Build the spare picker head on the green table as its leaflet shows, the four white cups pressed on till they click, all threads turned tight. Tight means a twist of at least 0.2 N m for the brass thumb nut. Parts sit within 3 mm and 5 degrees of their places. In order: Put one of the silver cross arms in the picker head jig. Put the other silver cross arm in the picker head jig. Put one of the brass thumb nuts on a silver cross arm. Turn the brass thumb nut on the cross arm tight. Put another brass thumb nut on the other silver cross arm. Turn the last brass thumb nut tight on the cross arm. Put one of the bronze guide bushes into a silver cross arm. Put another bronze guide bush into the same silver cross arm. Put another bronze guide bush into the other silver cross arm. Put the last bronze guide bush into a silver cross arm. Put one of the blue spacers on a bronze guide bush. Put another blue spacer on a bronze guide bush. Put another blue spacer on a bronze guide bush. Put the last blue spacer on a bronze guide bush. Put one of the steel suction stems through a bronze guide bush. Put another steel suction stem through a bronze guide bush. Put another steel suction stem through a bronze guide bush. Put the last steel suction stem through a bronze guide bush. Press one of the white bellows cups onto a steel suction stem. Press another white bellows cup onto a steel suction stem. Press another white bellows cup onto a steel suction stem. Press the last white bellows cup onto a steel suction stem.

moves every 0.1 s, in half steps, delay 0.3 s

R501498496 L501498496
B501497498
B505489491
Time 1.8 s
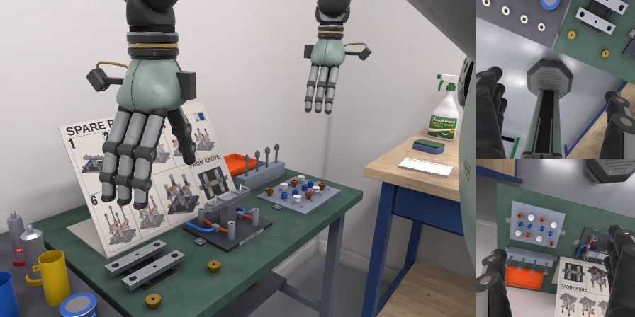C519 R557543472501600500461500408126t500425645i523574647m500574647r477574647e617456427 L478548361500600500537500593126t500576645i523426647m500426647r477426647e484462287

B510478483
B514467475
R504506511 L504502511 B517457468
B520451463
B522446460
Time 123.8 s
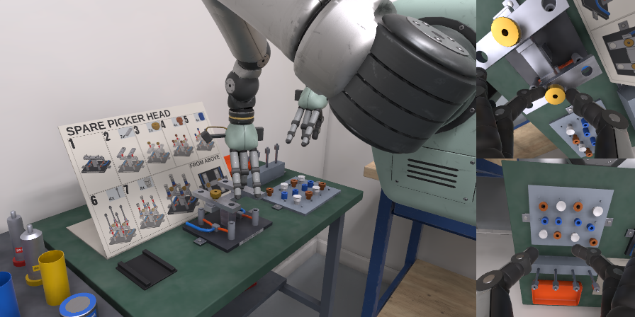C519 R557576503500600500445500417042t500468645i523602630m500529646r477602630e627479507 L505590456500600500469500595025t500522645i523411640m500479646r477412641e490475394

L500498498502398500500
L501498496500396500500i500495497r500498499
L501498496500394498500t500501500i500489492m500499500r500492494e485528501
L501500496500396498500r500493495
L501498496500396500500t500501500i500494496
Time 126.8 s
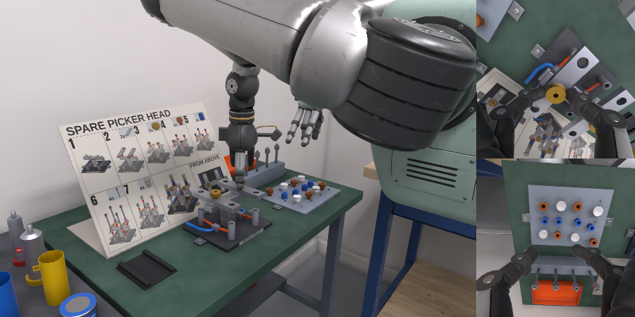C519 R557576503500600500445500417042t500468645i523602630m500529646r477602630e627479507 L505591456500600500496500400022t500521645i523402633m500481646r477403634e480489393

L498500498500604500500i500507504r500507504e521472506
L501500496500602500500i500507504r500507504
L499500496500604500500i500507504r500507504
L499500496500604500500i500507504r500506503e523476507
L499500496500604500500
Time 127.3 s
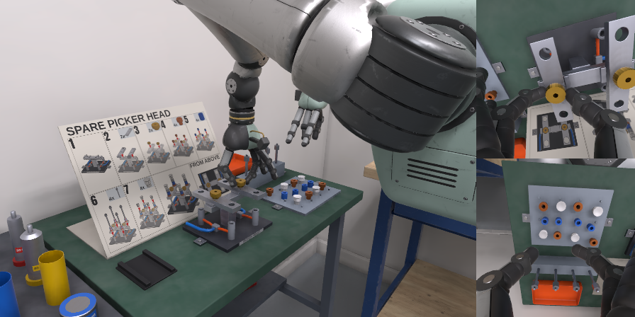C519 R557576503500600500445500417042t500468645i523602630m500529646r477602630e627479507 L505591456500600500410500457022t500521645i523413640m500481646r477415641e485482394

L500500498500604500500
L498500498500604502500
L499500496500604500500e511492506
L498500498500604500500e498504502
L498500498502604500500e500504502
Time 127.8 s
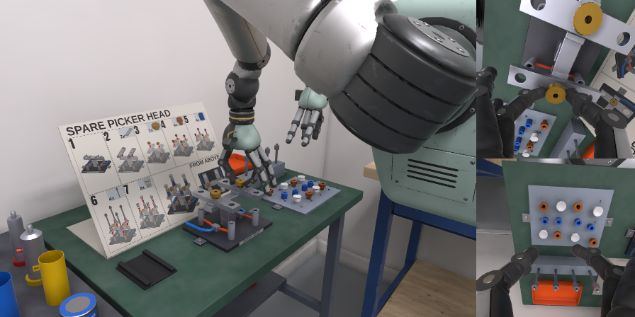C519 R557576503500600500445500417042t500468645i523602630m500529646r477602630e627479507 L505591456500600500414500551022t500521645i523421645m500481646r477421645e490475395

L498500498502602500500e502502502
L500500498500596500500e501504504
L500500498500562500500
hold
hold
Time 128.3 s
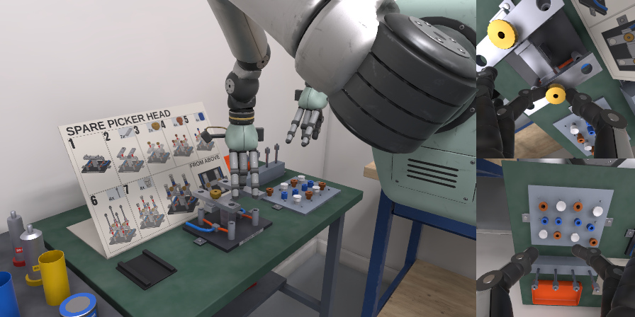C519 R557576503500600500445500417042t500468645i523602630m500529646r477602630e627479507 L505591456500600500494500600022t500521645i523421645m500481646r477421645e492473395

hold
Lt500496499m500506498
L501498496502488500500t500499500m500501500
L501498496502452500500t500501500m500499500
L500500498500414500500
L498498498500398500500t500501500m500499500
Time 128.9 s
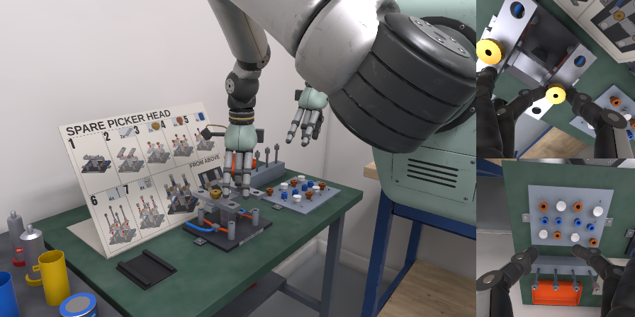C519 R557576503500600500445500417042t500468645i523602630m500529646r477602630e627479507 L505591456500600500512500599022t500521645i523421645m500481646r477421645e492473395

L500498498500396500500t500501500m500499500
L501498496500396500500t500503500m500497500
L501498496500394500500e482528498
L500498498500394500500i500497499r500497499
L500498498500396500500i500487493r500487493
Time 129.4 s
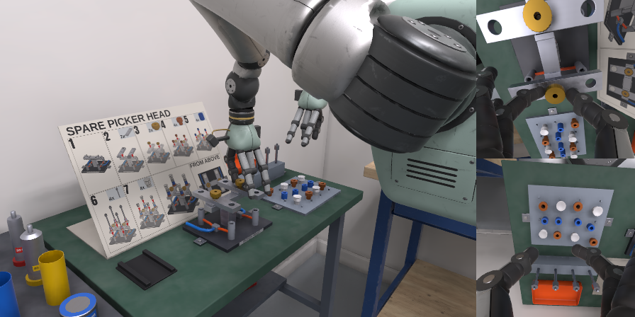C519 R557576503500600500445500417042t500468645i523602630m500529646r477602630e627479507 L505591456500600500443500582026t500522645i523421645m500479647r477421645e487479394

L501498496500398500500i500487492r500486492e486526499
L501498496502394500500i500490493r500487491
L500498498502394500500i500489491r500488491
L500500498500396498500i500488490r500490493e490528500
L501500496500396498500r500493495e494518501
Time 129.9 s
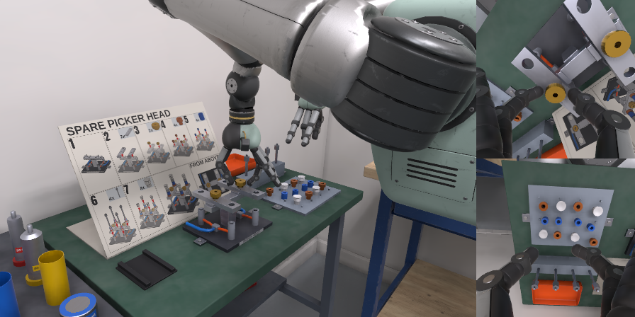C519 R557576503500600500445500417042t500468645i523602630m500529646r477602630e627479507 L505590456500600500401500487031t500525645i523409639m500476647r477409638e482486393

L499498496500396500500e500504502
L500496498500398500500r500499499
L500498498500398500500e502502502
L499500496500396500500e502502502
L501498496502394500500
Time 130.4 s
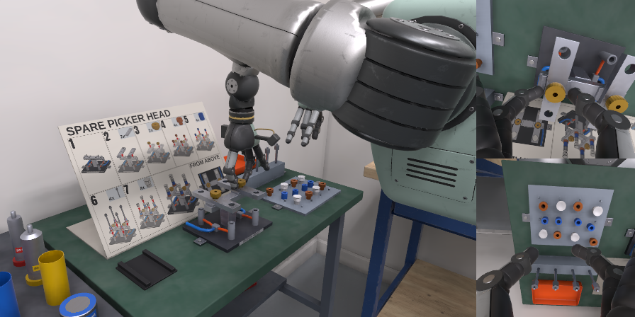C519 R557576503500600500445500417042t500468645i523602630m500529646r477602630e627478507 L505590456500600500456500410031t500525645i523402634m500476647r477398630e479491392

L501498496502396498500e492520498
L501500496500404498500e502500502
L500498498500440500500
hold
L500498498500496500500
